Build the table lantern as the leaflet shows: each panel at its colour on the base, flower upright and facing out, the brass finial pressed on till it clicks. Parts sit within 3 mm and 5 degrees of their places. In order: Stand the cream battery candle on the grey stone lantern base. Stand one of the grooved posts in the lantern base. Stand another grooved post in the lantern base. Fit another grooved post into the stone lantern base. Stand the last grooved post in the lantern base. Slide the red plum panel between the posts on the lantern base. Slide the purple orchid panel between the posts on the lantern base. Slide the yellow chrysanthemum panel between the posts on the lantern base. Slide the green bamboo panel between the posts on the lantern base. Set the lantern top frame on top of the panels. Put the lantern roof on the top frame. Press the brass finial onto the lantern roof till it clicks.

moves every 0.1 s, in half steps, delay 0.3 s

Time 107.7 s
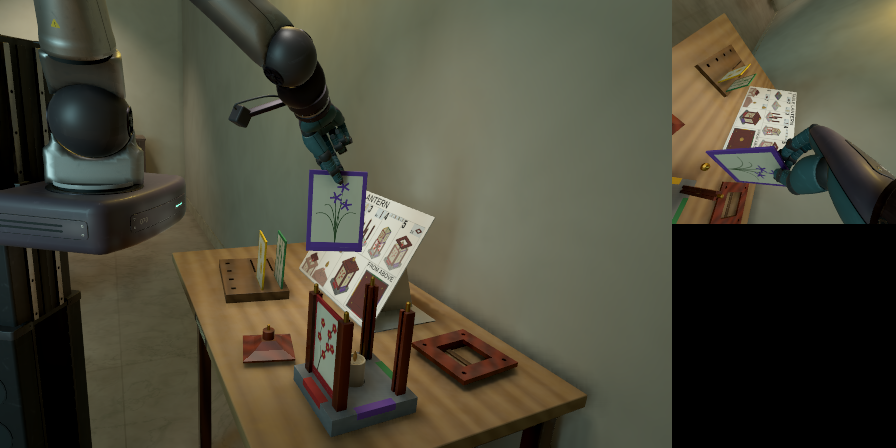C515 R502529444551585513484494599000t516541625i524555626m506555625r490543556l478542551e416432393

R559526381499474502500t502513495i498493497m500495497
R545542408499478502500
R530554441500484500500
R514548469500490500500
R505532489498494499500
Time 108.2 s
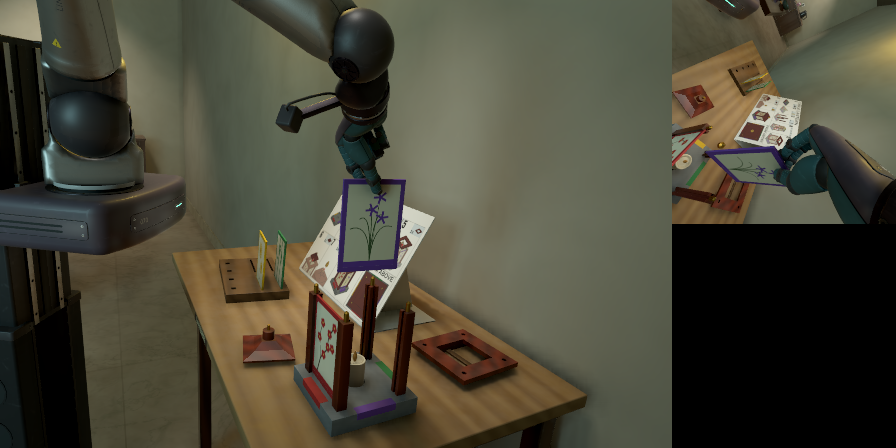C515 R515528420546585524464493593000t516541625i524555626m506555625r490543556l478542551e428444378

hold
R497504501
hold
hold
hold
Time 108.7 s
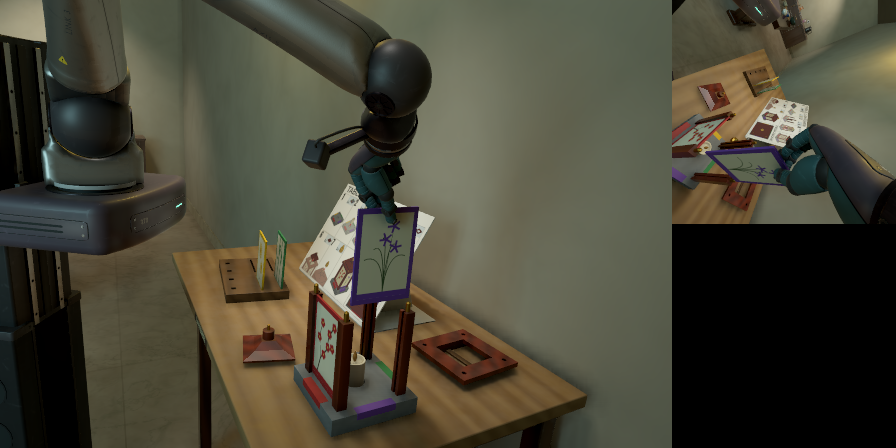C515 R520537410544586528456493589000t516541624i524555625m506555625r490543556l478542551e435452372

hold
hold
R497496505
hold
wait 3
R497500501
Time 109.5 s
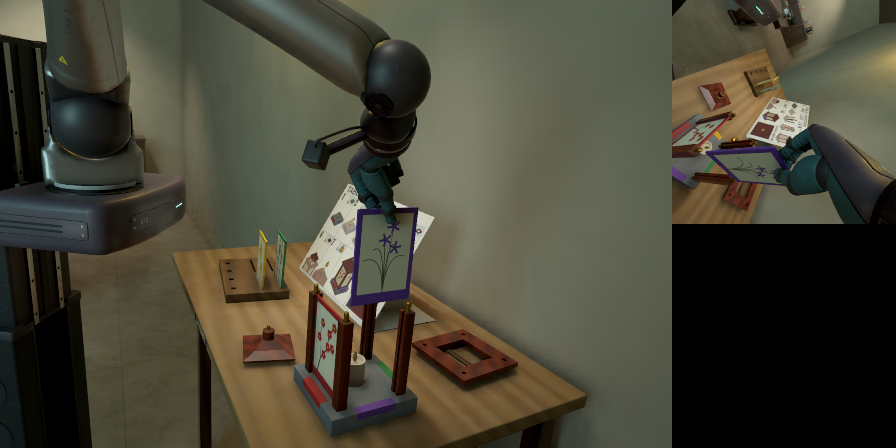C515 R520537410544586528455494589000t516541624i524555625m506555625r490543556l478542551e435452372

R497504498503500499500
R497508498503498499500
R497512498
R498514499
R497514501
R499514502
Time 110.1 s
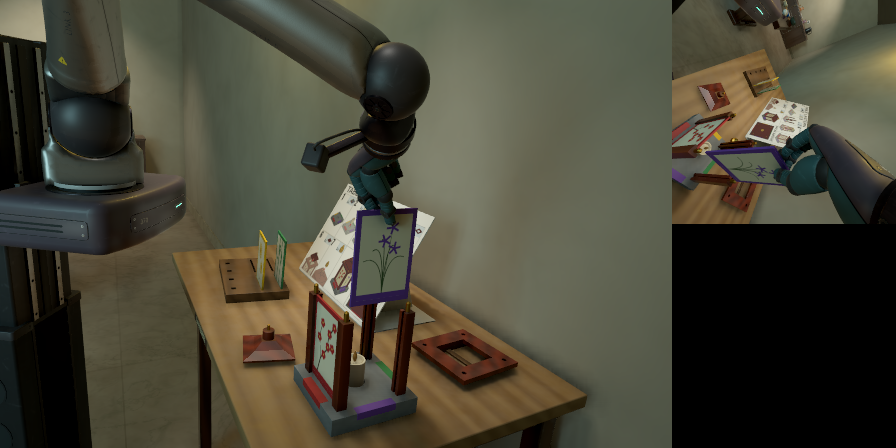C515 R520538410544585529455493589000t516541624i524555625m506555625r490543556l478542551e435453371

R497514501
R497514501
R497512501
hold
hold
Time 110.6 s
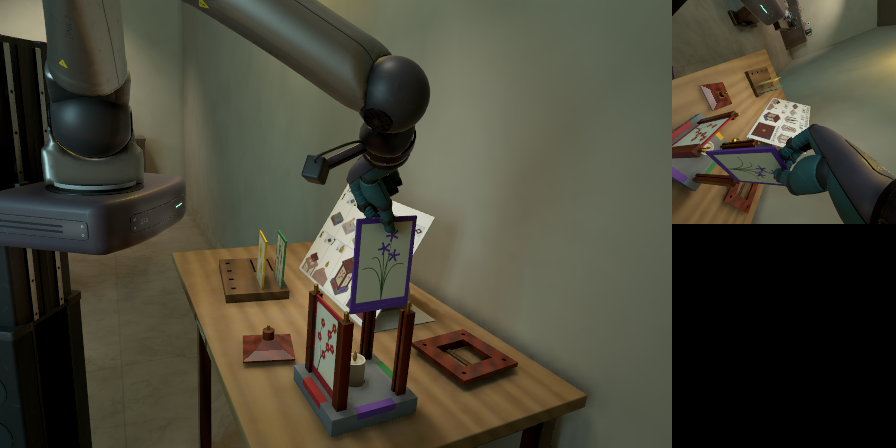C515 R520541410544585529455493589000t516541624i524555625m506555625r490543556l478542551e436454370

hold
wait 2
R499500502499500502500
hold
R499504502
R499506502
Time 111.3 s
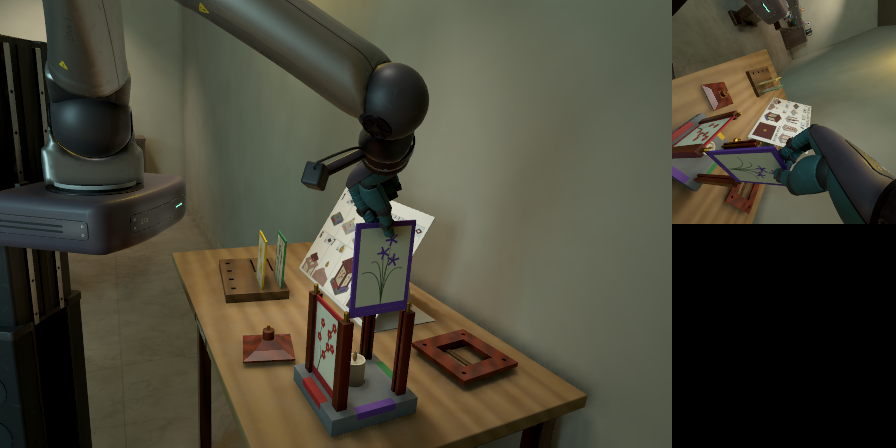C515 R520542410544585529455493589000t516541624i524555625m506555625r490543556l478542551e436455370

R497508501
R497510501
R497510501
R497508501
hold
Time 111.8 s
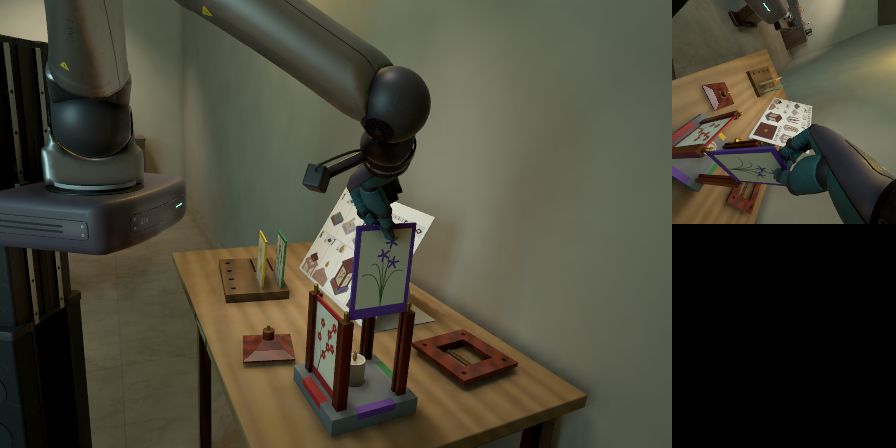C515 R520543410543586529455493589000t516541624i524555625m506555625r490543556l478542551e437456370

R497502501
hold
hold
hold
R497518501
R497540501
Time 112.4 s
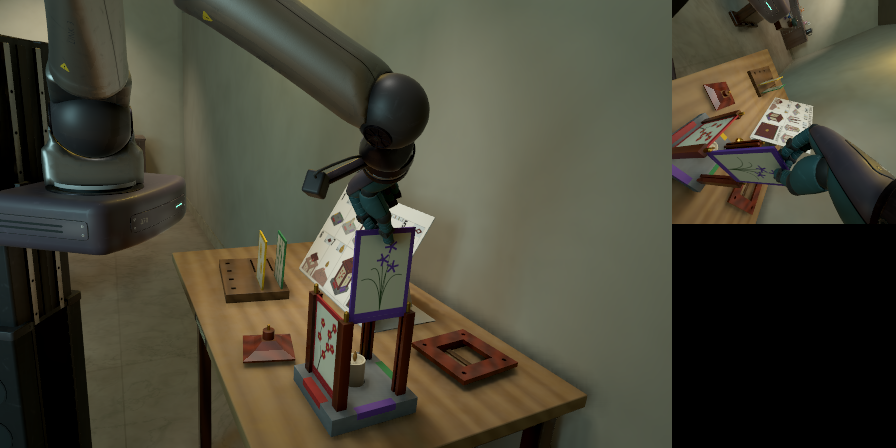C515 R520545410543586529455493589000t516541624i524555625m506555625r490543556l478542551e438456369

R497568501
R499584502
R499594502e533548481
R497598501
R497600501
R497598501
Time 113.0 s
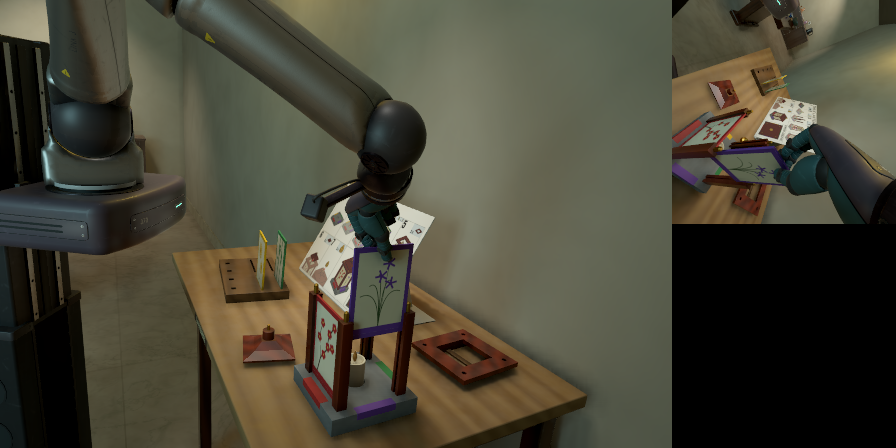C515 R520553410543586529455493589000t516541624i524555625m506555625r490543556l478542551e440461367

R497590501
R497578501e520558479
R497558501e510550480
R497540501e503542480
R497522501e499528486
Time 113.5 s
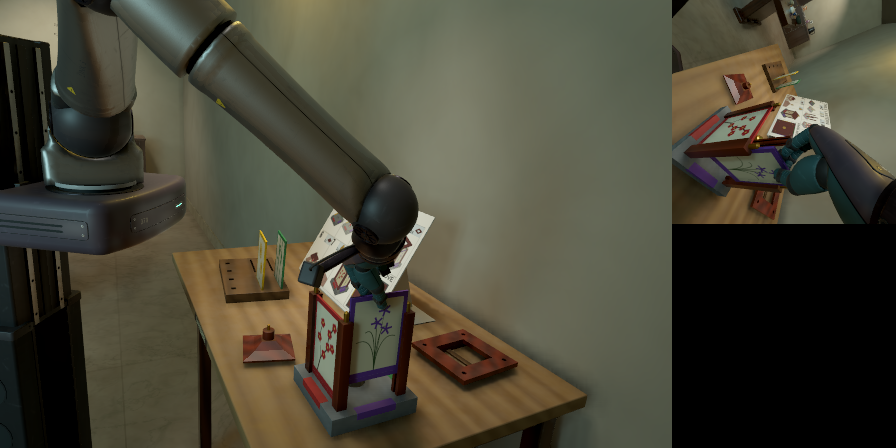C515 R520572410543586529455493589000t516541624i524555625m506555625r490543556l478542551e447472363

hold
hold
hold
R499502502
hold
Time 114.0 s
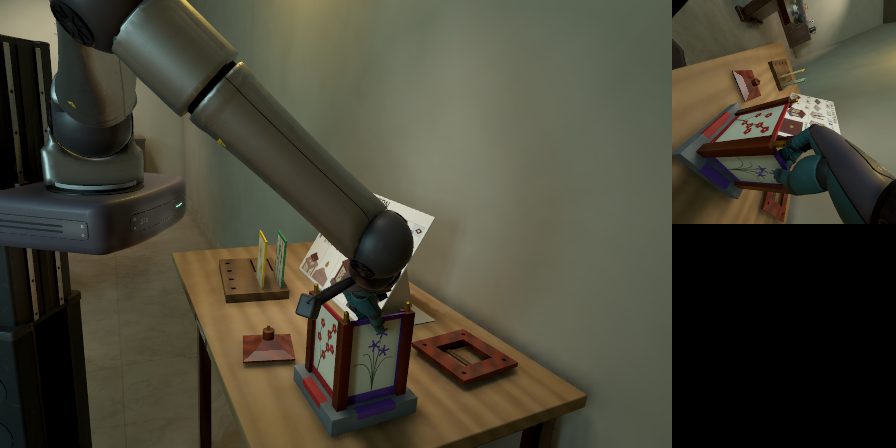C515 R520581410543586529455493589000t515541624i524555625m506555625r490543556l478542551e448480359

Rt501510497i499495499m500496499
R499500502t500503499i500498500m500499500
Rt500499500i500501500m500501500
R499498502t500497500i500503499m500503499
Rt500495500i500505500m500505500
Rt500489500i500510500m500509500r500499502l501498502
Rt500492500i500506500m500505500r500498506l501497503
Rr500499504l500498506
Rr500499503l500499505
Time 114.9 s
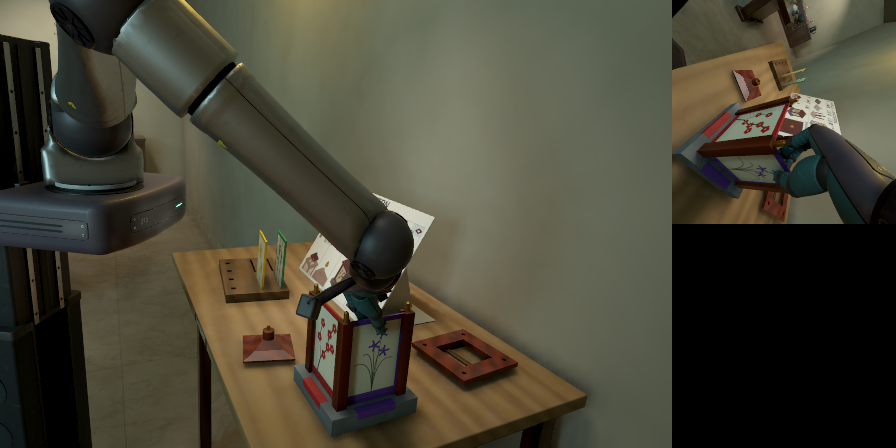C515 R520581410543586529455493589006t515538625i524558625m506559625r490543556l478542551e448480359

Rr500500502
R497494501
R497466501r500500502l501500502
R496436507500496500500r500500502
R489412533500488500500
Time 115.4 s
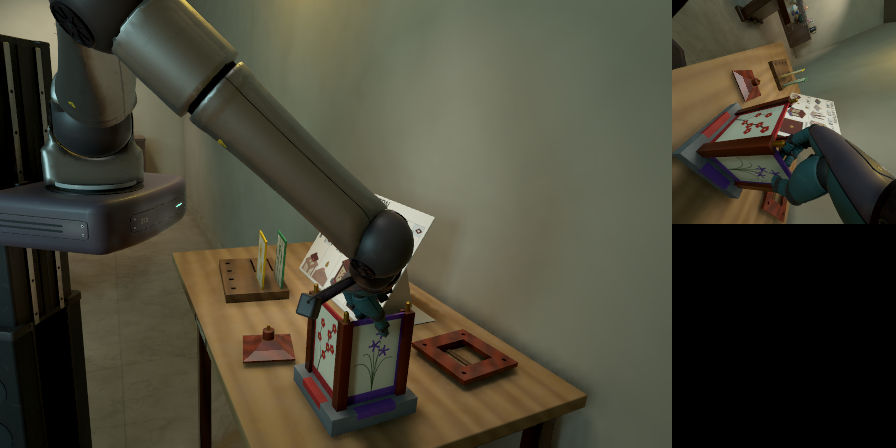C515 R520580410543586529455493589019t515530624i524564625m506564625r490541562l478539558e448480359

R480408567500480500500r500500502
R470426602499472502500
R463450625501466503500
R459474639501462503500r500499501
R456488644502458501500
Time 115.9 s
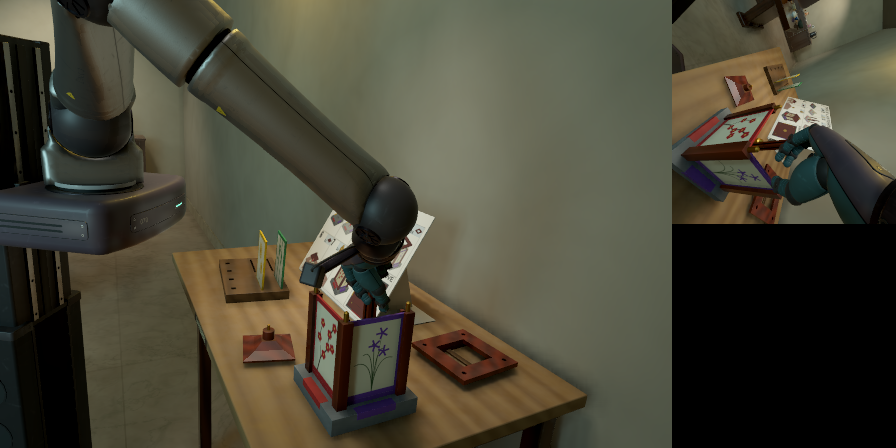C515 R519570414542586531451493587019t515530624i524564625m506564625r490541564l479539559e445472362

R453496645502456501500e562496552
R451498644502454501500
R447500643501454503500
R445500642499452502500
R442502640499452502500
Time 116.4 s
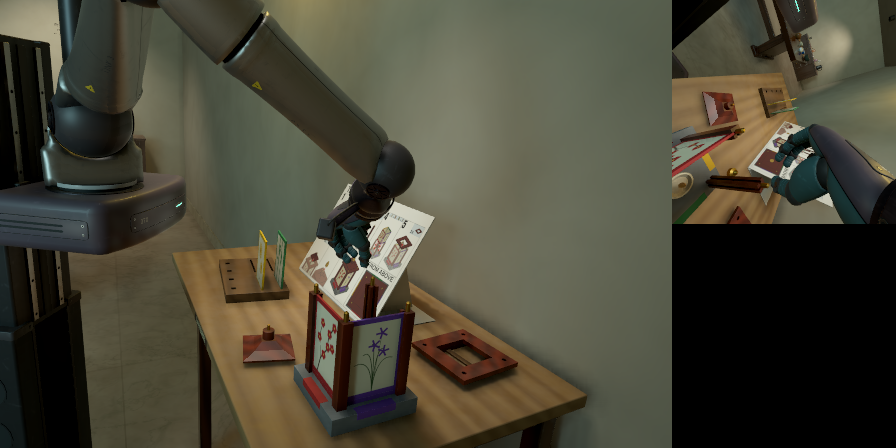C515 R511563440532586540431492572019t515530624i524564625m506564625r490540566l479539560e453467370

R437502640499450502500
R432502637501450503500
R429500635502450501500
R425500633502450501500
R420500629500452500500
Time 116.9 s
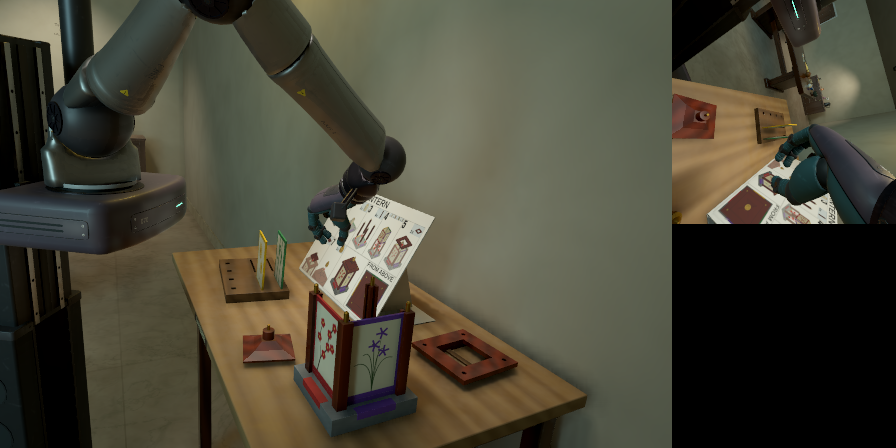C515 R500564468516587547412492546019t515530624i524564625m506564625r490540566l479539560e466469384

R417502627499452502500e552516614
R412500624499454502500e546518620
R408500622499454502500e539520623
R407502621499456502500e533524626
R406510618500458500500e527530632
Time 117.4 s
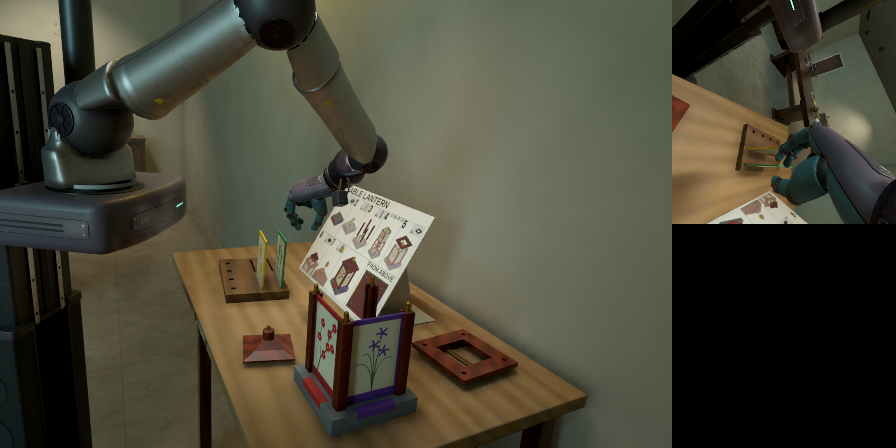C515 R485564494499587550401491514019t515530624i524564625m506564625r490540566l479539560e479472403

R408518615500460500500e521536633
R415536603502466501500e517548625
R428552587500470500500
R450562558500478500500
R468560532500484500500
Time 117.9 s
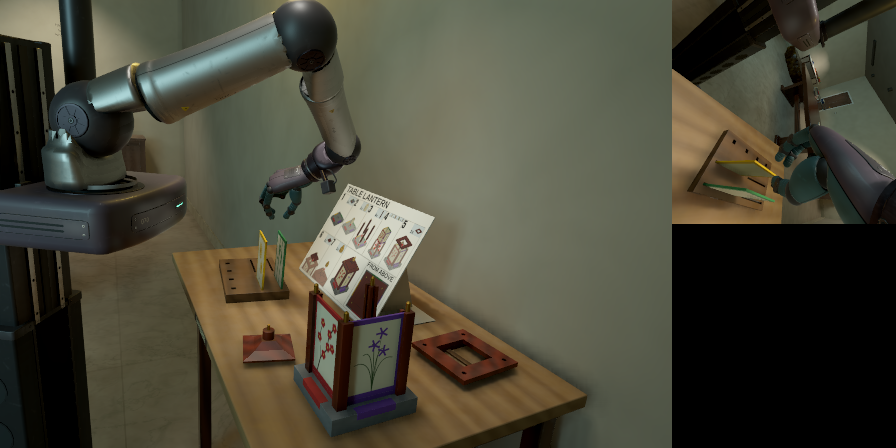C515 R466566518483587546402490484019t515530624i524564625m506564625r490540566l479539560e485477428

R485544512
hold
hold
hold
hold
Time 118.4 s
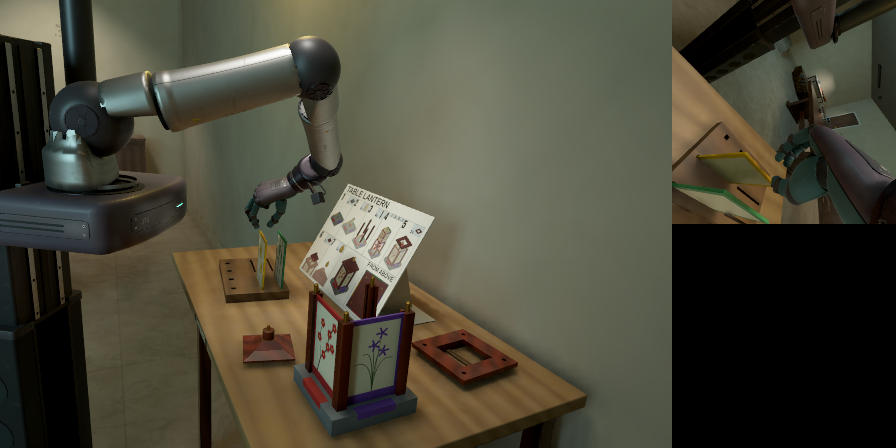C515 R456576530476587543405489469019t515530624i524564625m506564625r490540566l479539560e487487445

hold
hold
R498498496
R499498494
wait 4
R498516499
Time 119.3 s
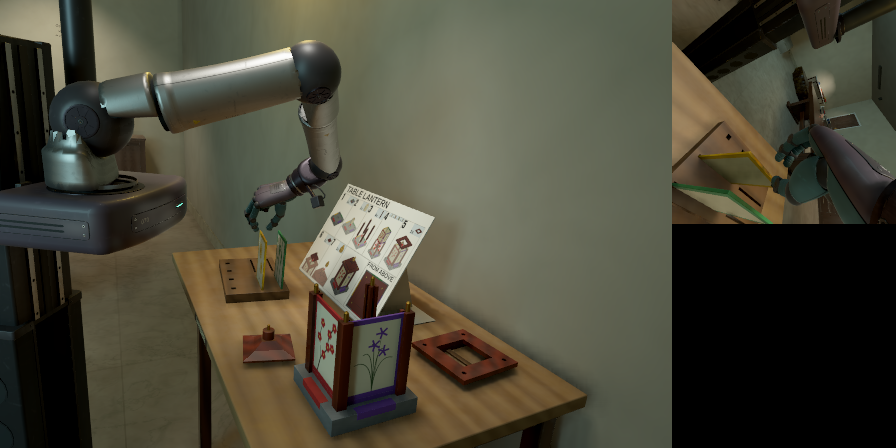C515 R456577530476587543406489469019t515530624i524564625m506564625r490540566l479539560e487487445

R500530500
R500542500
R500540500
R499532497
R498520499
R497510498
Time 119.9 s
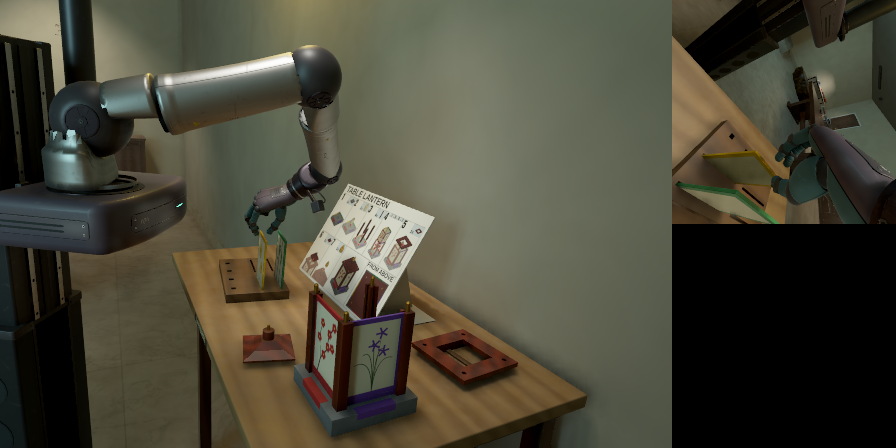C515 R457581530476587543406489469019t515530624i524564625m506564625r490540566l479539560e488490446

R498504499
hold
hold
hold
R497502498t500505500i499495500m500496500
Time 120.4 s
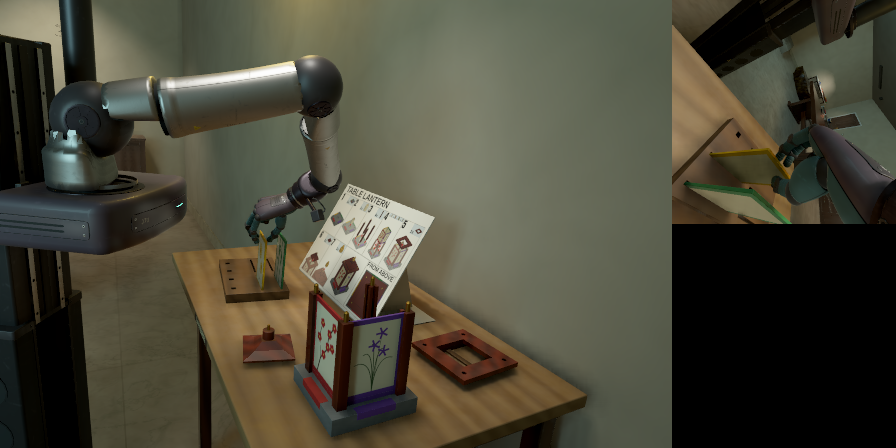C515 R457586530476587543406489469019t515530624i524564625m506564625r490540566l479539560e488493447

R497504498
R497506498t500505500i500495500m500496500
Rt500505500i500495500m500496500
Rt500505500i500495500m500496500
Rt500505500i500495500m500495500
Rt500505500i500494500m500495500
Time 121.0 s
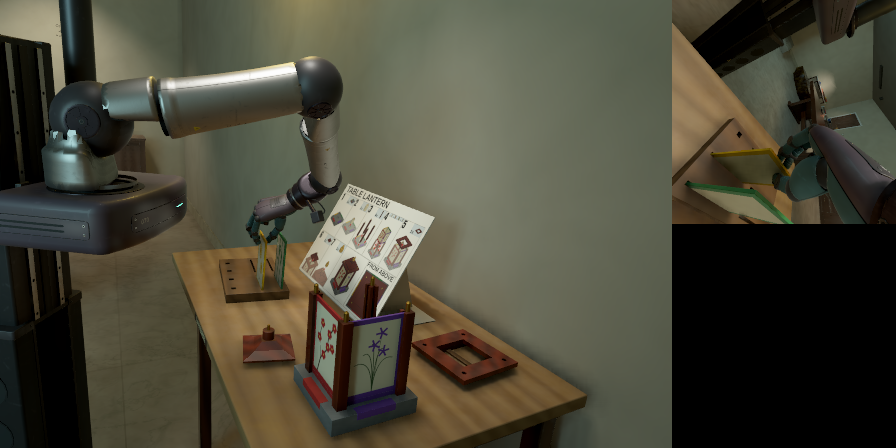C515 R457586530476587543406489469010t515534625i524559625m506560625r490540566l479539560e488493447

Rt500500499i500499500m500495500
Rt500505498i499497498m500499499
R498500499t501511496i499496498m500498498r500501498l500501498
Rt502516495i499494498m499497498r500500497l500500497
Rm499495498
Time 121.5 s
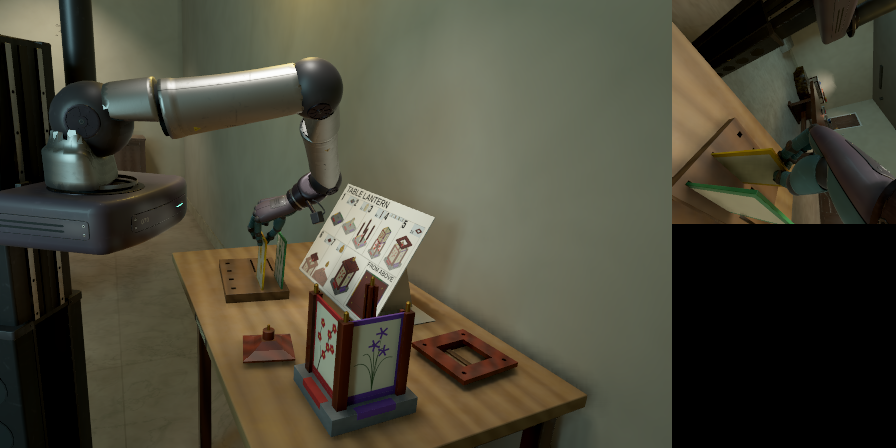C515 R457587530476587543406489469001t515538625i524554626m506554626r490540566l479539560e488494447

R498494499i498493497m499494497r500500497l501500497
R498478499r500500497
R498454496l501501498
R501426484500508500500r499500497l500500498
R504406467500516500500
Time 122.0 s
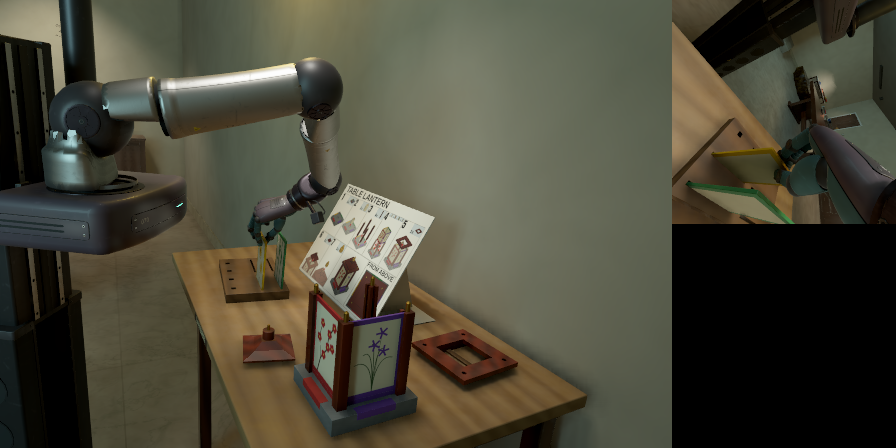C515 R457587530476587543406489469000t515540624i524554626m506555625r491540563l479539556e488494447

R510398438500528500500r500501497l500500498
R516400409500536500500
R522410384500542500500
R523422371501546498500r499501498l500501499e445408342
R527434364501548498500e429412341
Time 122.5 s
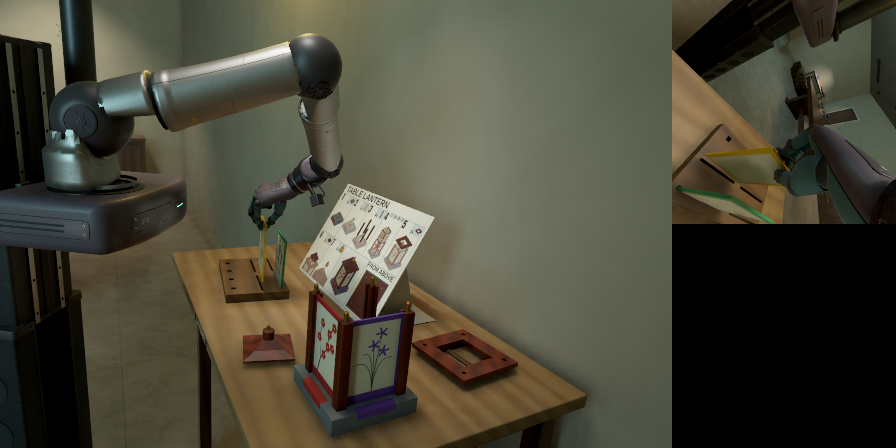C515 R458574526479587545404489475000t515540624i524554625m506555625r490540559l479539553e487484439

R527440364501550498500
R531444366500552500500t501513495r500502499l500501499
R536444369500552500500
R540446374498554499500
R545446377498554499500
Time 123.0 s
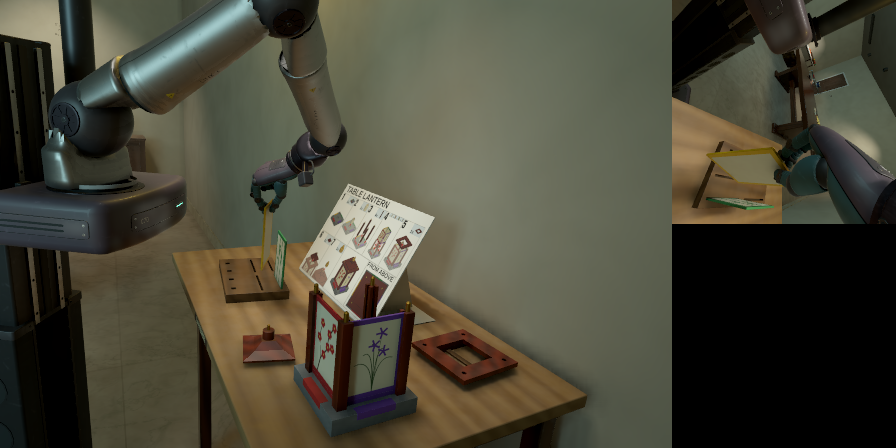C515 R464558502495587549401490506000t515540624i524554625m506555625r490541556l479541552e476465408

R549446382498552499500e372444421
R555444384499552497500e374448441
R560444387499552497500
R568442389499552497500
R576442392498552499500
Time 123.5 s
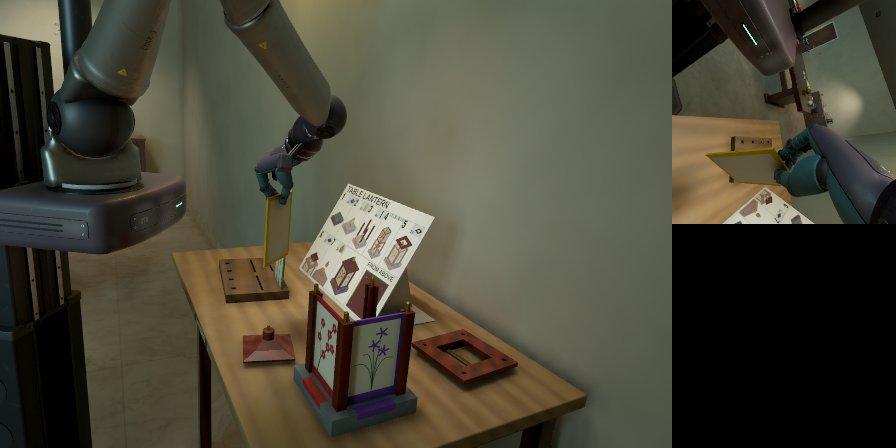C515 R472549480511587548408491538000t515540624i524554625m506555625r490543556l478541551e453453385

R582442393498552499500
R588446395498550499500
R590452396498548499500
R589472402498542499500
R580496413498536499500
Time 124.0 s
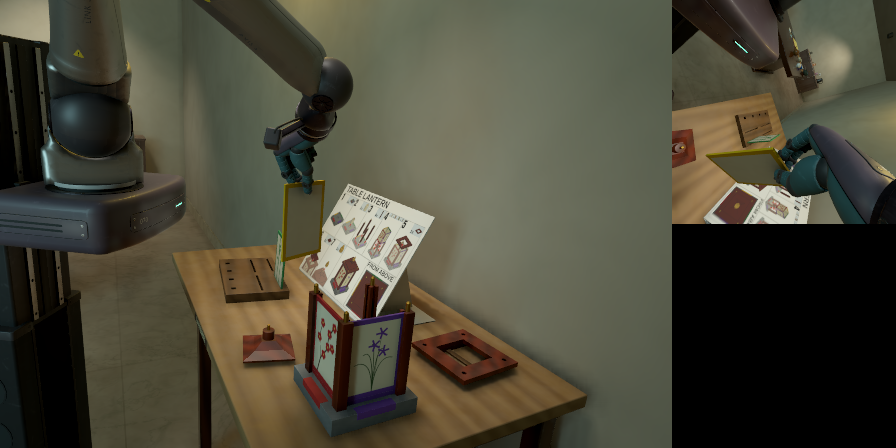C515 R488537456529587539429492570000t515540624i524554625m506555625r490543556l478541551e433445378

R558522437498528499500e511514486
R534540460498520499500e516516486
R514536481e512512491
hold
hold
